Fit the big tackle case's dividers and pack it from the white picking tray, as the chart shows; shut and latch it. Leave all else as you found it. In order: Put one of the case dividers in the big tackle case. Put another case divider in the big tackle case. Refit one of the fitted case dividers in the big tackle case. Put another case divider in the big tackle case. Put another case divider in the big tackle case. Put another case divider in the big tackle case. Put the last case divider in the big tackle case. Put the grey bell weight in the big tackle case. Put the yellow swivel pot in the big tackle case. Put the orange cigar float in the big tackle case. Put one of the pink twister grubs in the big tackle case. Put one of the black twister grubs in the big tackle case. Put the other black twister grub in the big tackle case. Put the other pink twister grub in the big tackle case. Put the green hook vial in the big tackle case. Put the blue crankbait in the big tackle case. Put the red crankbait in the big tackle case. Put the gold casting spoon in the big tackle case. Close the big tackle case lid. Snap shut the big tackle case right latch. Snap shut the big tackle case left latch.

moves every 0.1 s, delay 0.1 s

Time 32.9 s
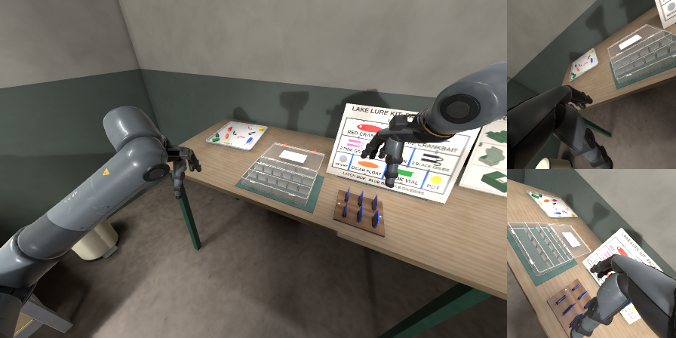C534 R580563345500600500511500599096t517487622i529606624m506607625r482607621e626540250 L453581352500600499490499400096t517513622i529394623m506393625r482393621e392582280 E506536

hold
R500499500 L500498500
R500495500e500495500 L500495500e500495500
R500490500e500490500 L500490500e500490500
R500486500e500485500 L500486500e500486499
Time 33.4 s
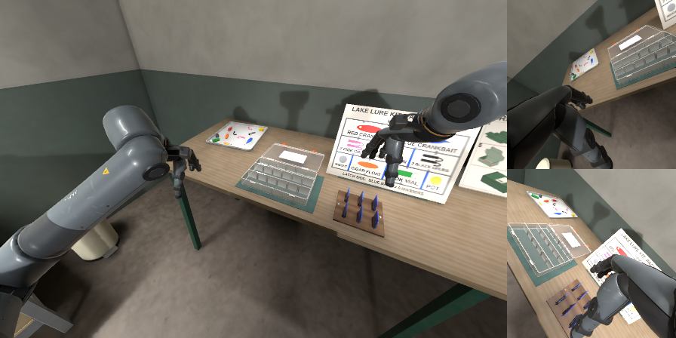C535 R580562345500600500511500599096t517487622i529606624m506607625r482607621e626541250 L453580352500600499490499400096t517513622i529394623m506393625r482393621e392583280 E506536

R500482499e500481500 L500482499e500482499
R500477499e500478500 L500478500e500478500
R500474500e500477501 L500474500e500476502
R500474500e499478501 L500474500e500476502
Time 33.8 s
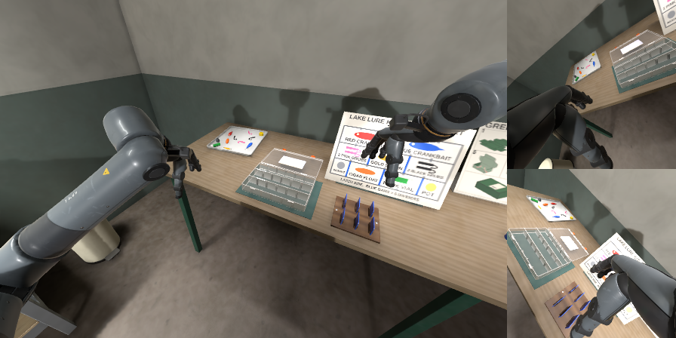C534 R580562345500600500511500599096t517487622i529606624m506607625r482607621e626541250 L453580352500600499490499400096t517513622i529394623m506393625r482393621e392583280 E506536

R500475500e500479501 L500475500e500478502
R500479500e500479500 L499478500e500479500
R500481500e500479500 L500480499e500480499
R500480500e500479500 L500480499e500479499
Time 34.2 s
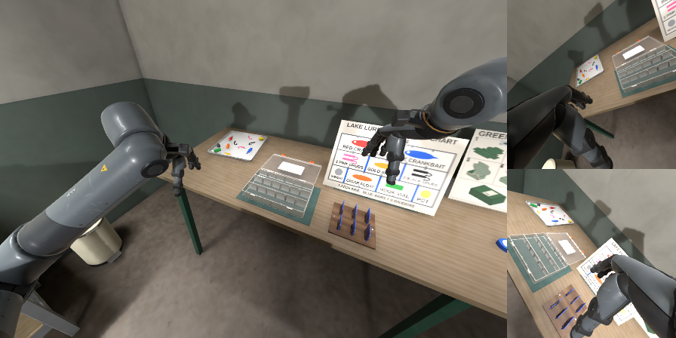C534 R580561345500600500511500599096t517487622i529606624m506607625r482607621e626541251 L453579352500600499490499400096t517513622i529394623m506393625r482393621e392582281 E506536

R500477500e500478500 L500479500e500478500
R500477500e500478500 L500478500e500478501
R500479500e500479500 L500479500e500479501
R500481499e500481500 L500480500e500481500
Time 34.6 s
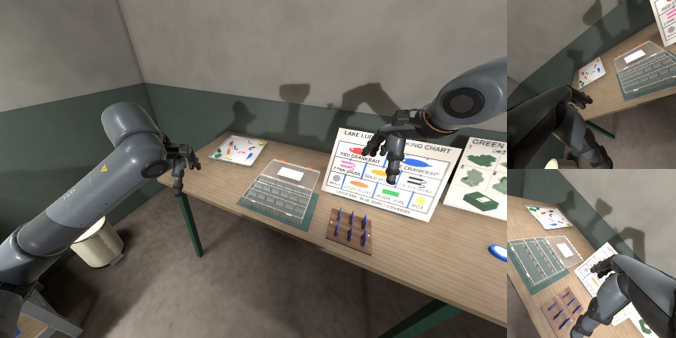C534 R580560345500600500511500599096t517487622i529606624m506607625r482607621e626540251 L453579352500600499490499400096t517513622i529394623m506393625r482393621e392582281 E506536

R500481499e500481500 L500480500e500481500
R500481500e500481500 L500481500e500481500
R500481500e500481500 L500482500e500481499
R500480500e500479500 L500480500e500480499
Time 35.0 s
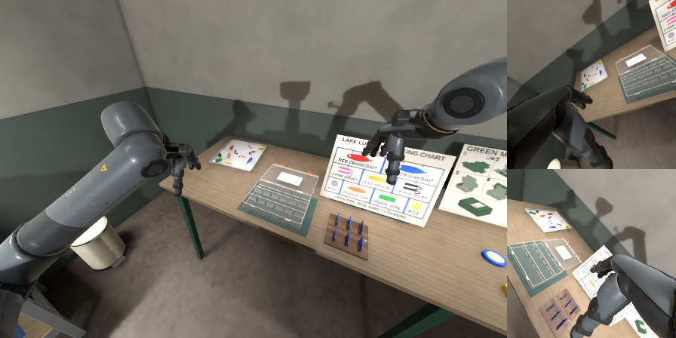C534 R580561345500600500511500599096t517487622i529606624m506607625r482607621e626540251 L453579352500600499490499400096t517513622i529394623m506393625r482393621e392582281 E506536

R500479500e500478500 L500478500e500478499
R500477500e500478500 L500478499e500478500
R500478500e500478500 L500478499e500478500
R500478500e500478500 L500478500e500478500
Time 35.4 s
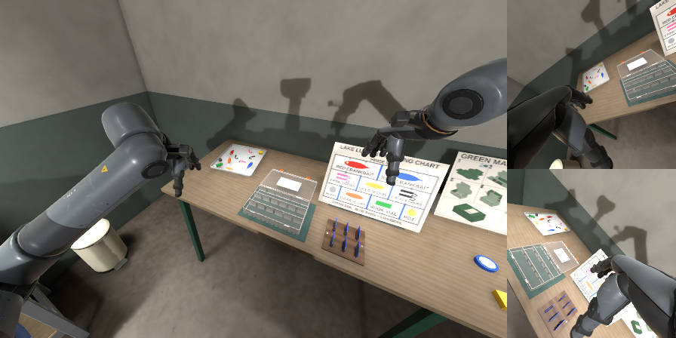C534 R580561345500600500511500599096t517487622i529606624m506607625r482607621e626541251 L453579352500600499490499400096t517513622i529394623m506393625r482393621e392583281 E506536

R500478500e500478500 L500478500e500478500
R500478500e500478500 L500478500e500478500
R500479499e500478499 L500479500e500479500
R500480499e500479499 L500480500e500479499
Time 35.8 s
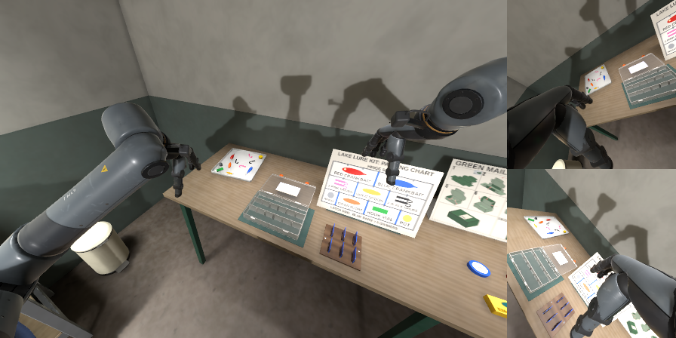C534 R580561345500600500511500599096t517487622i529606624m506607625r482607621e626541251 L453579352500600499490499400096t517513622i529394623m506393625r482393621e392583281 E506536

R500483500e500479499 L500483500e499481497
R500487500e500482499 L500487500e499484497
R500492500e500489499 L500492500e499490498
R500496500
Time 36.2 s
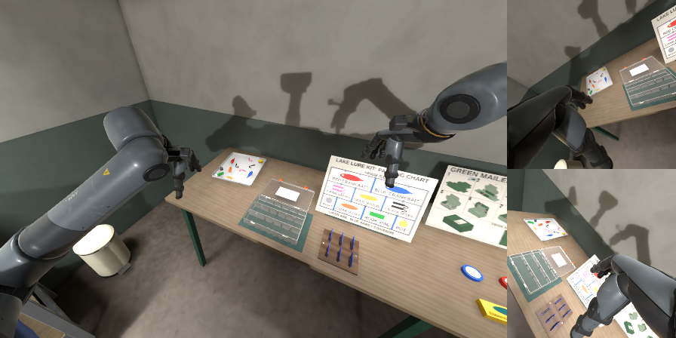C534 R580563345500600500511500599096t517487622i529606623m506607625r482607621e626540250 L453581352500600499490499400096t517513622i529394623m506393625r482393621e392583280 E506536

hold
L500499500
hold
hold
B500500501
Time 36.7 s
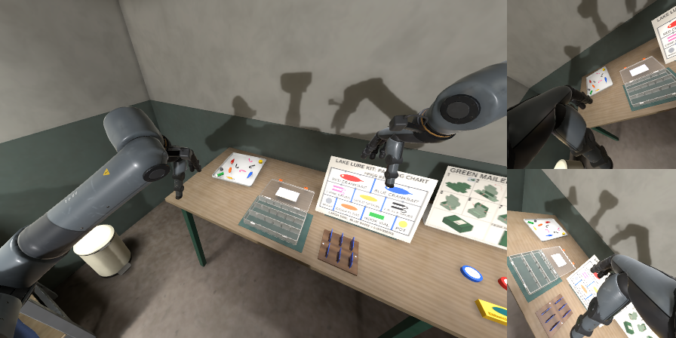C534 R580563345500600500511500599096t517487622i529606623m506607625r482607621e626540250 L453581352500600499490499400096t517513622i529394623m506393625r482393621e392582280 E506536

B500500509
B500500523
R498500501 L498500500 B500500541
B500500555
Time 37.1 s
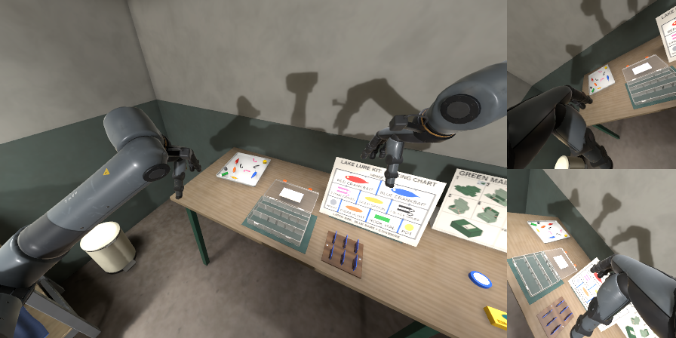C534 R580563345499600500511500599096t517487622i529606623m506607625r482607621e626540248 L453581352500600499490499400096t517513622i529394623m506393625r482393621e392582282 E506536

B500500566
R497499500 L497500500 B500500571
B500500570
B500500566
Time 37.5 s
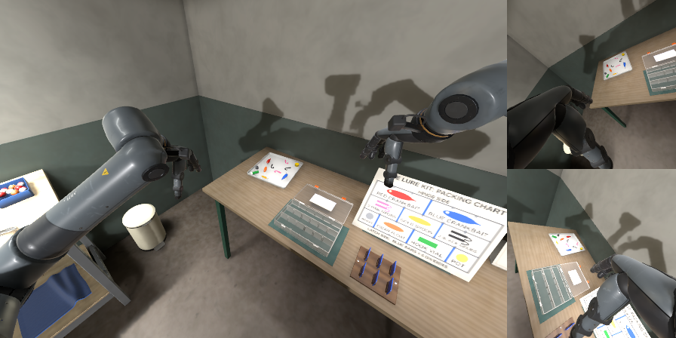C535 R580563345500600500511500599096t517487622i529606623m506607625r482607621e627540247 L452581352500600499490499400096t517513622i529394623m506393625r482393621e394582282 E506536

B500500558
B500500547
B500500530
R502500499 L502500500 B500500513
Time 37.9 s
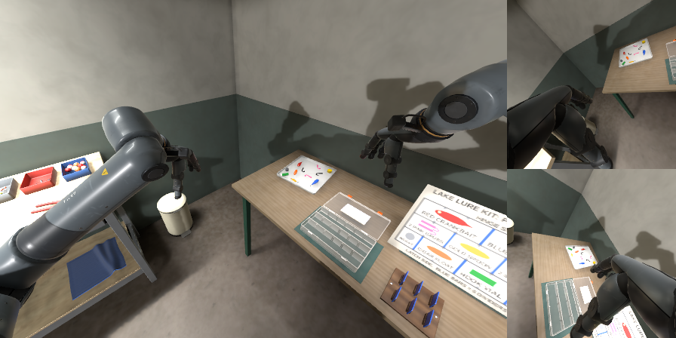C534 R580563345500600500511500599096t517487622i529606623m506607625r482607621e627540249 L452581352500600499490499400096t517513622i529394623m506393625r482393621e393582281 E506536

B503500502
L504499499 B508500498
B515500499
R500501503 L500501503 B523500499
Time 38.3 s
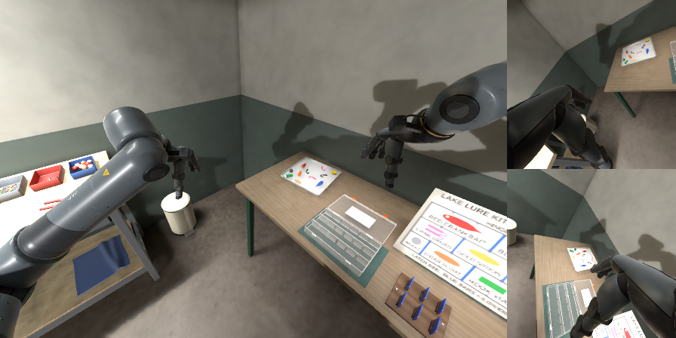C534 R580562346500600500511500599096t517487622i529606623m506607625r482607621e626540251 L453580353500600499490500400096t517513622i529394623m506393625r482393621e391582280 E506536

B530500500
B537500500
B543500501
B548500500
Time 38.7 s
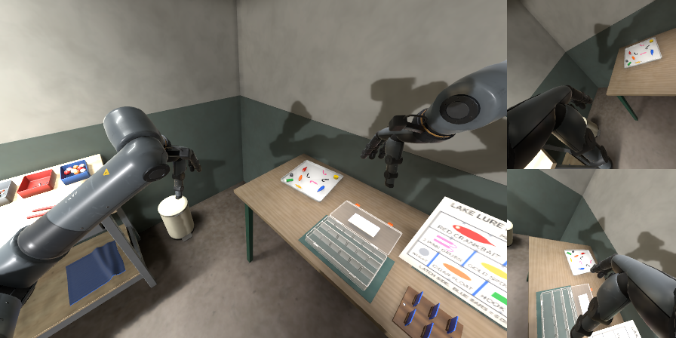C534 R580563345500600500511500599096t517487622i529606623m506607625r482607621e626540248 L453581352500600499490499400096t517513622i529394623m506393625r482393621e392582278 E506536

B553500500
B557500500
B561500500
B565500500
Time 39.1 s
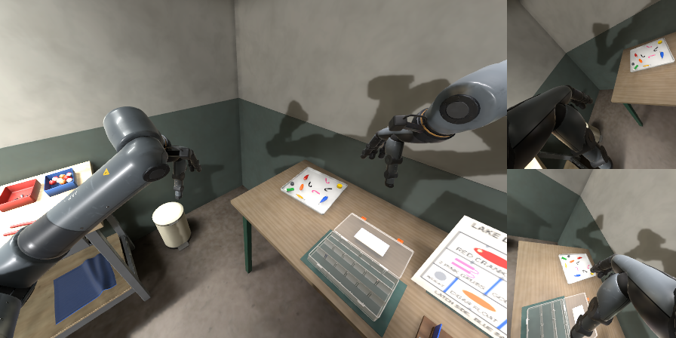C534 R580563345500600500511500599096t517487622i529606623m506607625r482607621e626540247 L453581352500600499490499400096t517513622i529394623m506393625r482393621e391582277 E506536

B568500500
R501500501 B569500500
B569500500
B569500500
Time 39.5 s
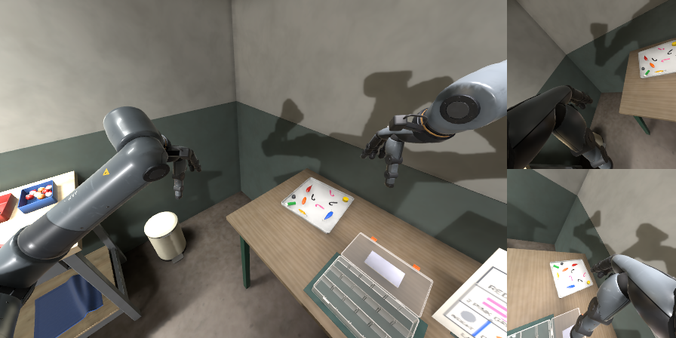C535 R580563345500600500511500599096t517487622i529606623m506607625r482607621e626540246 L453581352500600499490499400096t517513622i529394623m506393625r482393621e391582276 E506536

B569500500
B568500499
B566500499
B564500500
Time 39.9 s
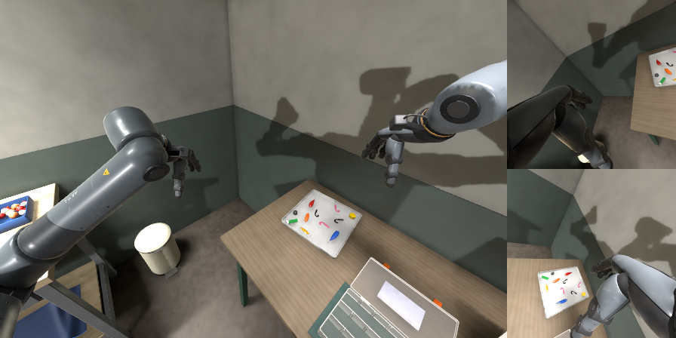C534 R580563345500600500511500599096t517487622i529606623m506607625r482607621e626540247 L453581352500600499490499400096t517513622i529394623m506393625r482393621e391582276 E506536

B559500500
B554500500
B550500500
B545500500
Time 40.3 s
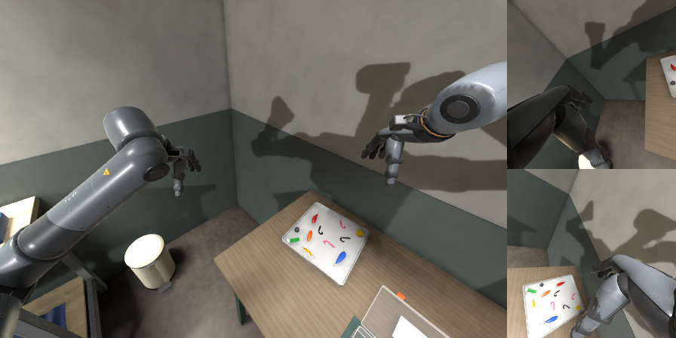C535 R580563345500600500511500599096t517487622i529606623m506607625r482607621e626540247 L453581352500600499490499400096t517513622i529394623m506393625r482393621e391582276 E506536

B539500500
B532500500
B526500500
B519500500
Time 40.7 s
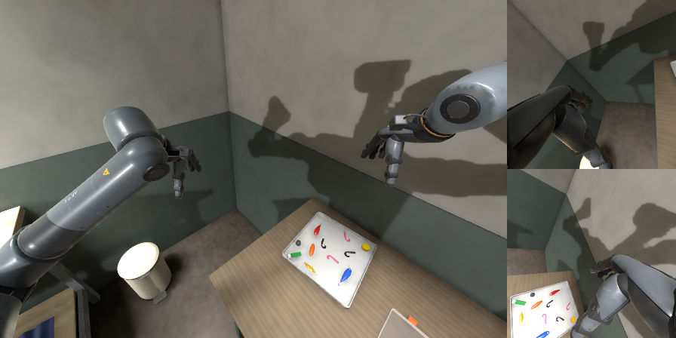C535 R580563345500600500511500599096t517487622i529606623m506607625r482607621e626540248 L453581352500600499490499400096t517513622i529394623m506393625r482393621e391582277 E506536

B512500500
hold
B501500496
B499500489
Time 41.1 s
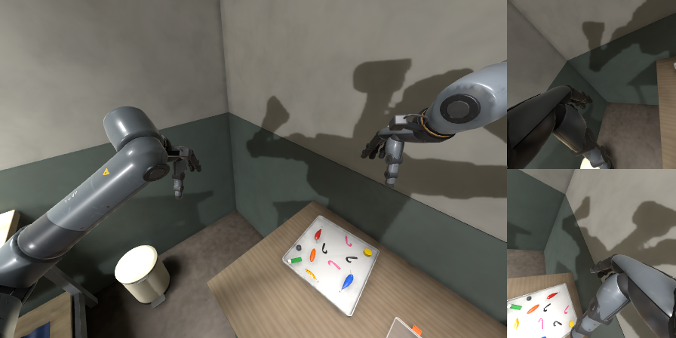C535 R580563345500600500511500599096t517487622i529606623m506607625r482607621e626540250 L453581352500600499490499400096t517513622i529394623m506393625r482393621e392582279 E506536

B500500479
B500500471
R502501501 L502500501 B500500463
R502501500 L502500501 B500500457
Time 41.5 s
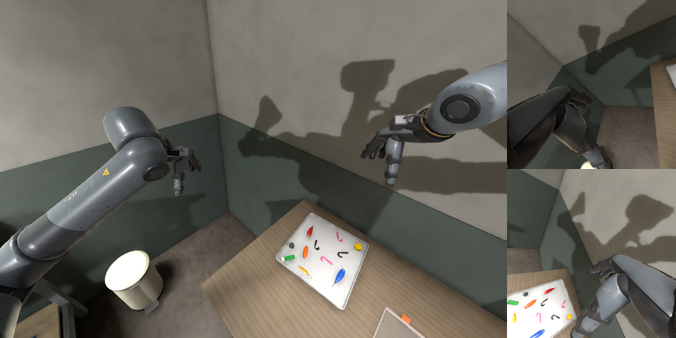C534 R580562345500600500511500599096t517487622i529606623m506607625r482607621e626540252 L453581352500600499490499400096t517513622i529394623m506393625r482393621e391582278 E506536

B500500450
R501499498 L501499499 B500500444
B500500438
B500500433
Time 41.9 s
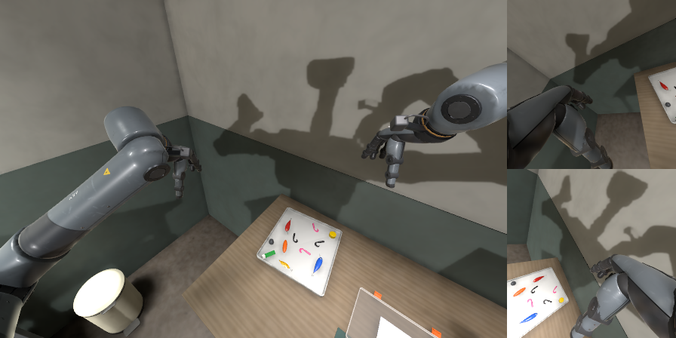C534 R580562345500600500511500599096t517487622i529606623m506607625r482607621e626540253 L453581353500600499490499400096t517513622i529394623m506393625r482393621e391582278 E506536

L501500500 B500500428
B500500424
R501500499 B500500420
B500500417
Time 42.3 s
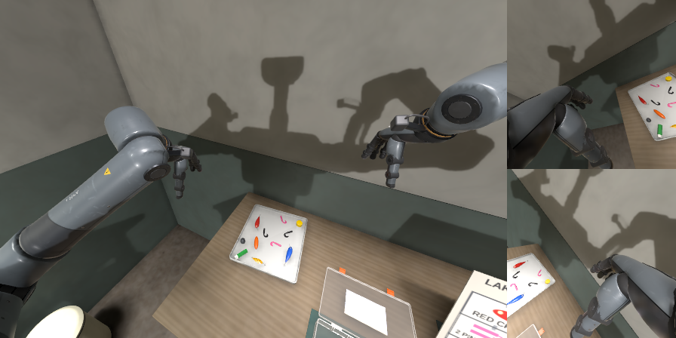C535 R580563345500600500511500599096t517487622i529606623m506607625r482607621e625540253 L453581352500600499490499400096t517513622i529394623m506393625r482393621e390582277 E506536

B500500416
B500500415
L500500500 B500500415
B500500415
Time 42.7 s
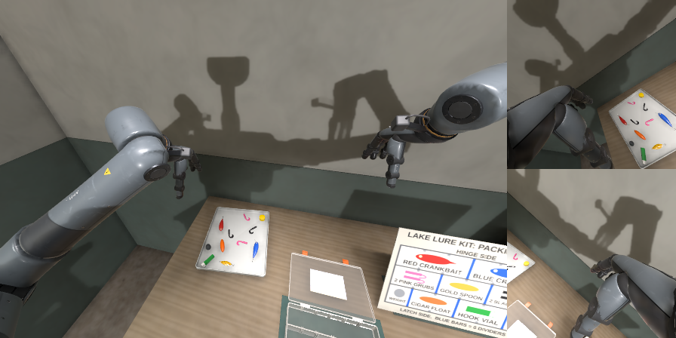C534 R580563345500600500511500599096t517487622i529606623m506607625r482607621e625540253 L453581352500600499490499400096t517513622i529394623m506393625r482393621e390582277 E506536

B500500417
B500500419
B500500422
B500500425
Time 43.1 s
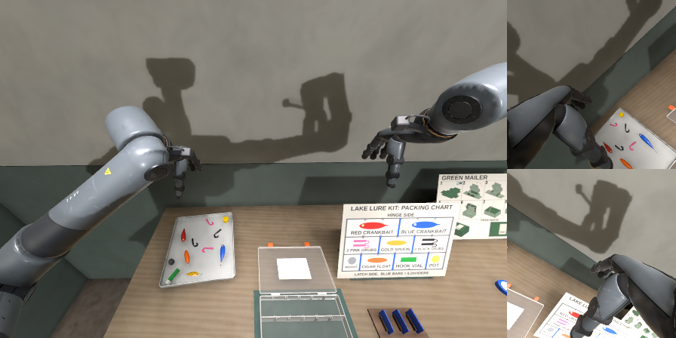C535 R580563345499600500511500599096t517487622i529606623m506607625r482607621e625540253 L453581353500600499490499400096t517513622i529394623m506393625r482393621e390582277 E506536

B500500431
B500500435
B500500441
B500500448
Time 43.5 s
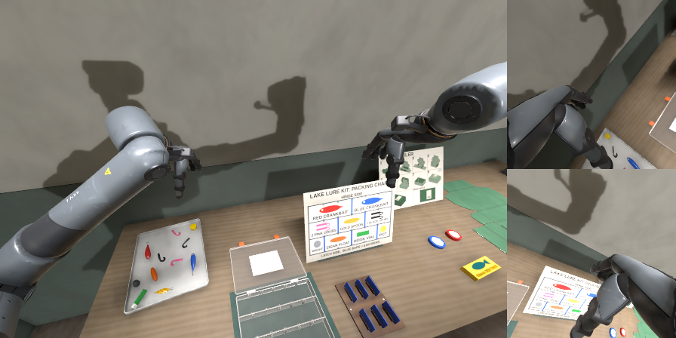C534 R580563345499600500511500599096t517487622i529606623m506607625r482607621e625540252 L453581353500600499490499400096t517513622i529394623m506393625r482393621e390582278 E506536

R499500500 L499500499 B500500455
B500500463
R498499500 L498500500 B500500470
B500500477
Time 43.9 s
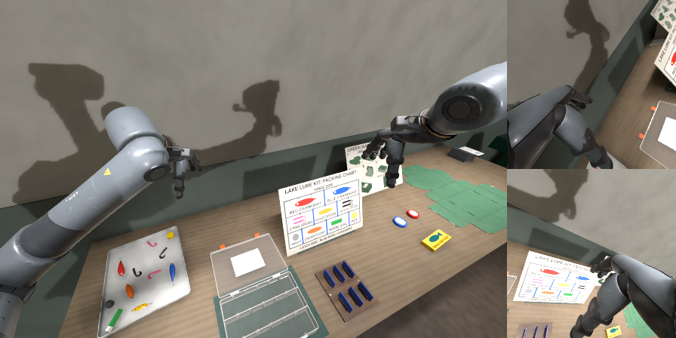C534 R580563345499600500511500599096t517487622i529606623m506607625r482607621e626540251 L453581352500600499490499400096t517513622i529394623m506393625r482393621e391582279 E506536

B500500485
R499500501 L499500499 B500500494
hold
L498500500
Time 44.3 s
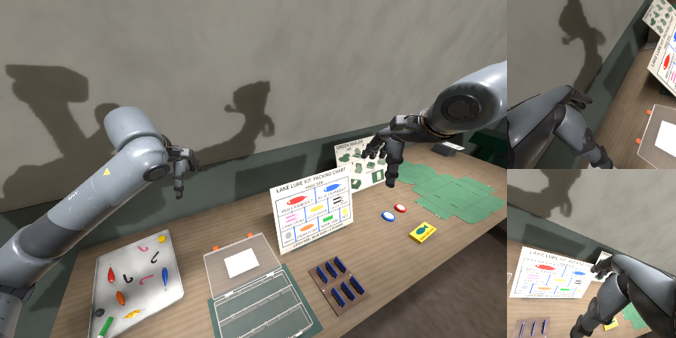C534 R580563345499600500511500599096t517487622i529606623m506607625r482607621e626540250 L453581352500600499490499400096t517513622i529394623m506393625r482393621e392582280 E506536

hold
hold
hold
E500501
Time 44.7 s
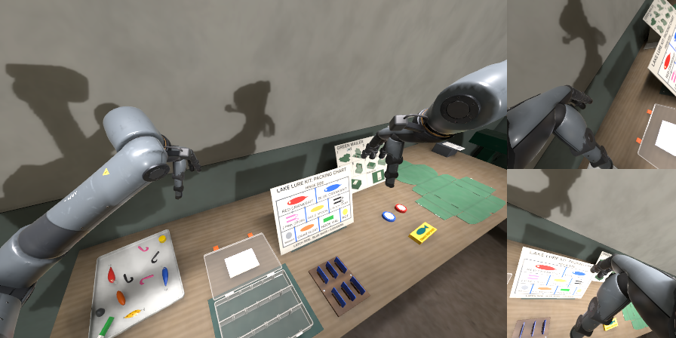C534 R580563345500600500511500599096t517487622i529606623m506607625r482607621e626540250 L453581352500600499490499400096t517513622i529394623m506393625r482393621e392582280 E506536

E500514
E500539
E500563
E500571
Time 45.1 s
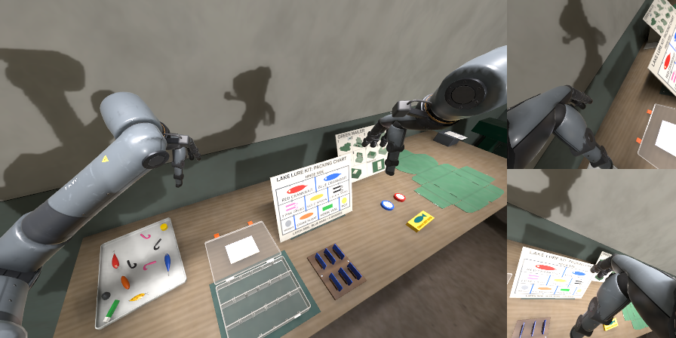C540 R580561346500600500511500599096t517487622i529606623m506607625r482607621e626538251 L453579354500600499490499400096t517513622i529394623m506393625r482393621e392580281 E506541

E500555
hold
hold
hold
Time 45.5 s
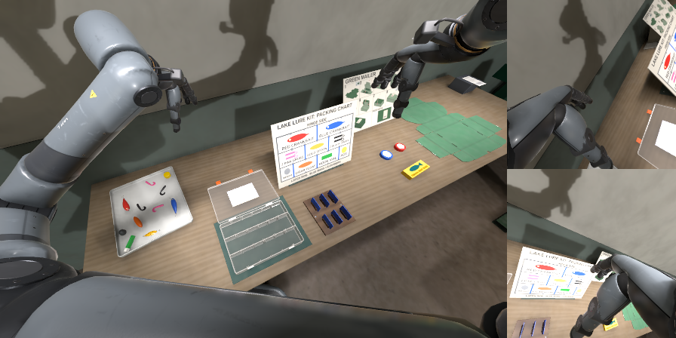C552 R580557350500600500511500599096t517487622i529606623m506607625r482607621e626534255 L453575357500600499490499400096t517513622i529394623m506393625r482393621e392576285 E506554

hold
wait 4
Lr501513502
Lr504545493
Lr505560469
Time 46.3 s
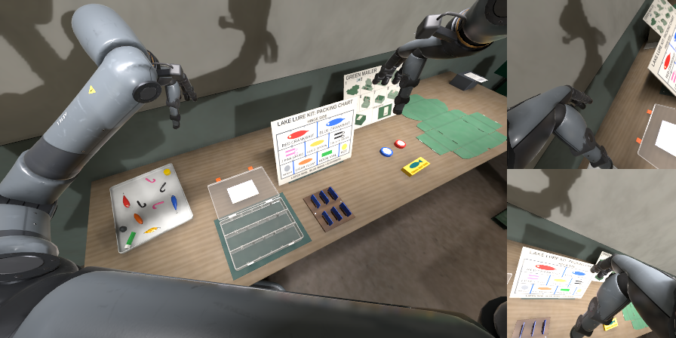C553 R580556350500600500511500599096t517487622i529606623m506607625r482607621e626534255 L453575357500600499490499400096t517513622i529394623m506393625r482396622e392576285 E506554

Lr503548451
Lr501522455
hold
hold
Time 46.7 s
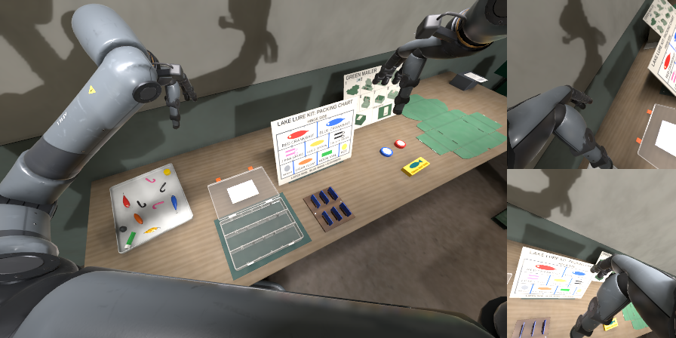C553 R580556350500600500511500599096t517487622i529606623m506607625r482607621e626534255 L453575357500600499490499400096t517513622i529394623m506393625r487459576e392576285 E506554

Lr500500497
hold
Rr501487501
Rr503461495
Rr505440469
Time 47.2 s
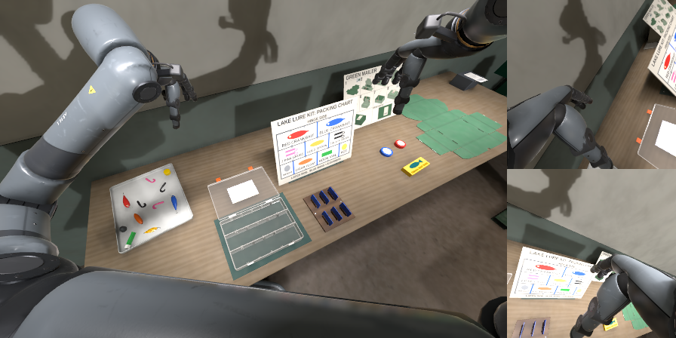C553 R580556350500600500511500599096t517487622i529606623m506607625r482604621e626534255 L453575357500600499490499400096t517513622i529394623m506393625r487460567e392576285 E506554

Rr504449452
Rr501475453
hold
Rr500500491
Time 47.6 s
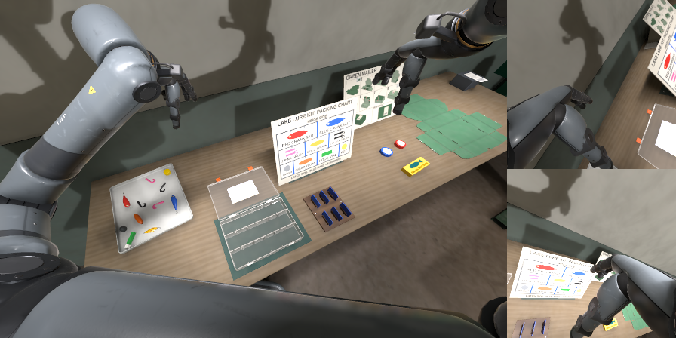C553 R580556350500600500511500599096t517487622i529606623m506607625r487540577e626534255 L453575357500600499490499400096t517513622i529394623m506393625r487460567e392576285 E506554

Rt500501500i500499500m500499500r500500498 Lt500499500i500501500m500501500
R499508496499502500500t500506502i499494501m500493500 L492506495t500494502i499506501m500507500
R497519491498506500500t500512502i499489501m500488500 L482515489t500488502i499511501m500512500
R496524489496514501500t500514502i499486501m500488500 L472523484497499500500t500486502i499514501m500512500
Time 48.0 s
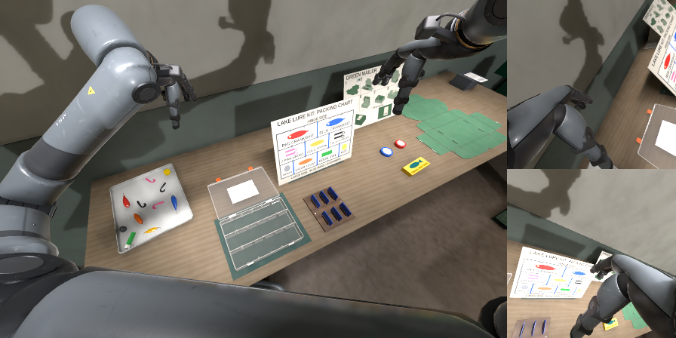C553 R580558349500600500512501599096t517488622i529603624m506605625r487540567e626534254 L452575356500600499490499400096t517512622i529397624m506395625r487460567e391576283 E506554

R496522489493523502500t500511500i499488500m500488500 L466528481493497501500t500489500i499512500m500512500
R497520491492528503500t500509499i499489500m500488500 L462532480489495501500t500491499i499511500m500512500
R498521493492529503500t500508499i499489500m500488500 L461533481485494501500t500492499i499511500m500512500
R499521493492530504500t500511500i499488500m500488500 L462533481483493501500t500488500i499512500m500512500
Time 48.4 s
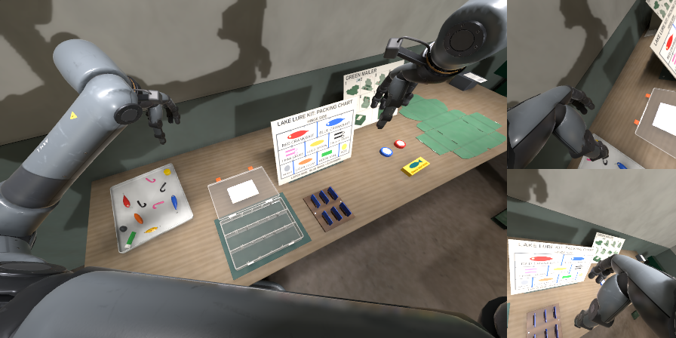C553 R579567345495600492541510591067t517504624i527587625m506589625r487540567e626535258 L438587349500600490494490401067t517496624i527413625m506411625r487460567e386581269 E506554

R499521492493530505500t500512500i499488500m500488500 L462532481485493501500t500488500i499512500m500512500
R499521490494529505500t500511500i499488500m500488500 L462532479487493500500t500489500i500505500m500505500
R499521489495529506500t500510500i499488500m500488500 L461532478489492500500t500497500i500504500m500505500
R499520489496530506500t500509500i499494500m500490500 L461532478492492500500t500498500
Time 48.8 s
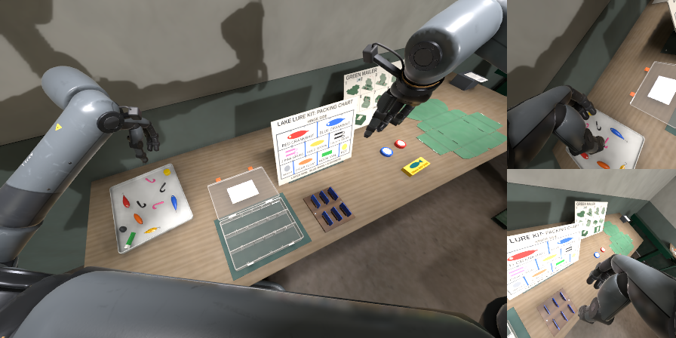C553 R578577341483597486574522563039t517517624i526572625m506574625r487540567e624539263 L421601339502595469504469405041t517483624i526426625m506425625r487460567e384583256 E506554

R498521489496530506500t500510500i499495500m500495500 L461532478495493500500t500501500i500501500m500501500
R498522490497530506500t500501499i500497499e499501502 L461532478498493500500t500491499i500505499m500504499r500500499
R499522490498530506500t501509498i499492498m500494498r500500498 L462532478501493501500t500497500i500501500m500501500r500501500
R499521489500530505500t500502500i500499500m500498500r500500499 L461532477504492501500t500493499i500504499m500504499r500500499
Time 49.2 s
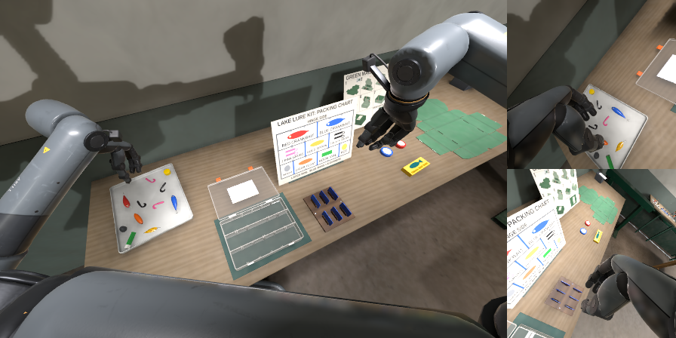C553 R576586337469595492591533524021t517527624i525564625m506565625r487540567e624542265 L405615329507592462514461409036t517480624i526428625m506427624r487460567e385586241 E506554

R498521488500530504500 L461531476506492502500t500502500i500498500m500499500r500500501
R498521488500530503500t500502500i500500501m500499500 L462531476509493503500
R498522489500531503500t499500500i500502500m500501500r500500501 L462532476512493504500
R497522490500531502500t499501500i500501500 L463531476514493505500
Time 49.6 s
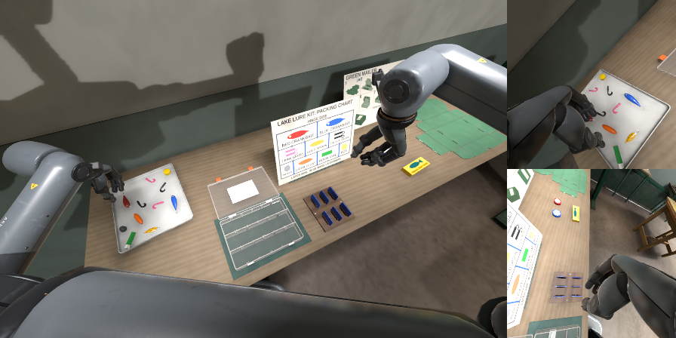C553 R576595333462592508591538482016t517530623i525562625m506562624r487540566e624545264 L388628319509595471526470408032t517477623i526429624m506429624r487460567e390589222 E506554

R497523490500531501500 L463531475515493506500
R497523490500530501500 L465530477515493506500r500500499
R497522491500530500500 L470528481514494506500
R496522492499531499500 L477525485511495505500
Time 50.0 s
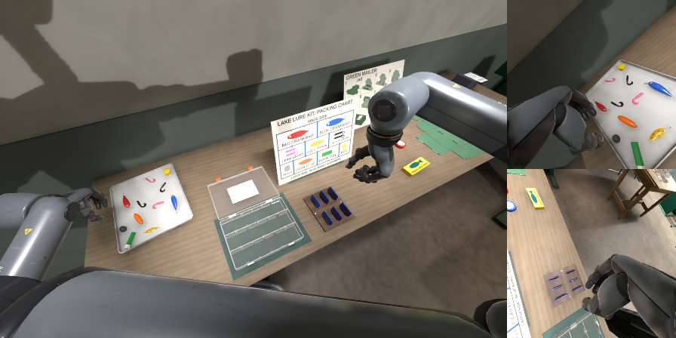C553 R574605329468591524572541444016t516531623i525563625m506563624r487540567e624550263 L372642310503600492537491407034t517479623i526428624m506428624r487460567e403592205 E506554

R496522493499531499500 L484523490507497503500
R497523493498531499500 L491520496
R497522494496530498500 L497516499
R496522494495530498500 L501511501
